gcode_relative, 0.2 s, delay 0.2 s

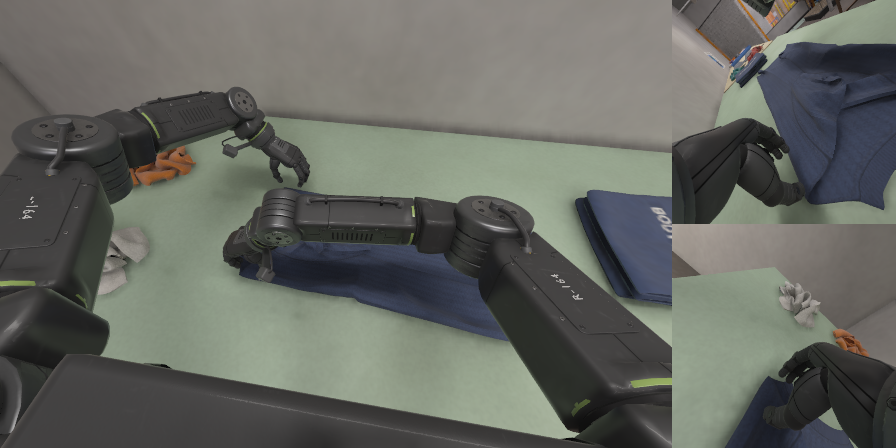R 348 227 845, 0 0 -100, 7 100 0, 40, tips 13 13 104, 18 65 105, 3 66 105, -10 66 102, -23 68 92. L 587 200 856, 0 -1 -100, 6 100 -1, 40, tips 13 -13 104, 18 -65 105, 4 -66 105, -11 -66 102, -23 -68 92. Base. Head 9 54. Camera 126 13 1345, 57 9 -81, 15 -99 0

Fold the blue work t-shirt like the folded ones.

T1 G91 G1 X0.4 Y0.1 Z-7.1 A0.0 B0.0 C0.0 S40.0
T2 G91 G1 X-0.6 Y-0.3 Z-8.6 A0.0 B0.0 C0.0 S40.3
